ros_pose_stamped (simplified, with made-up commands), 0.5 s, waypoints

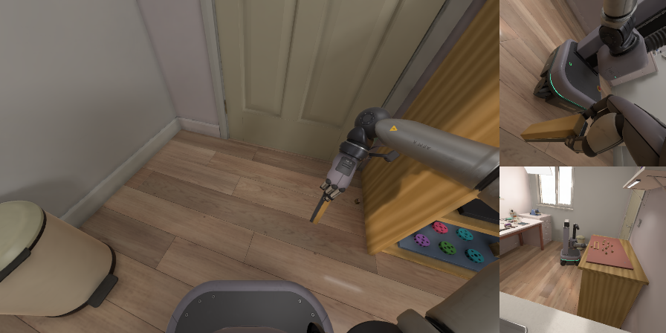R 396 -217 392, 8 12 -99, -84 54 0, 17, tips 12 18 105, 12 57 105, 6 37 53, -8 36 47. Base. Head 0 48. Camera 129 -1 799, 67 0 -74, 0 -100 0
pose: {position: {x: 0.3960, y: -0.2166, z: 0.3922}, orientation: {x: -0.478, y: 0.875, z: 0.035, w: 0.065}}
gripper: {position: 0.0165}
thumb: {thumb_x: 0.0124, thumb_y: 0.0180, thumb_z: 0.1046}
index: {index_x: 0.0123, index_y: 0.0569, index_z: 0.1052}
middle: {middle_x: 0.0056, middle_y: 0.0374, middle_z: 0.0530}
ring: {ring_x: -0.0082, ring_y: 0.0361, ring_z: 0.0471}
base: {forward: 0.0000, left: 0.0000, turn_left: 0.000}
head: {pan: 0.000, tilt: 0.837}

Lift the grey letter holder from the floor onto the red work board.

pose: {position: {x: 0.3960, y: -0.2126, z: 0.3982}, orientation: {x: -0.471, y: 0.878, z: 0.039, w: 0.073}}
gripper: {position: 0.0015}
thumb: {thumb_x: 0.0138, thumb_y: 0.0351, thumb_z: 0.1006}
index: {index_x: 0.0150, index_y: 0.0416, index_z: 0.1012}
middle: {middle_x: 0.0056, middle_y: 0.0375, middle_z: 0.0530}
ring: {ring_x: -0.0082, ring_y: 0.0353, ring_z: 0.0471}
base: {forward: 0.0000, left: -0.0001, turn_left: 0.000}
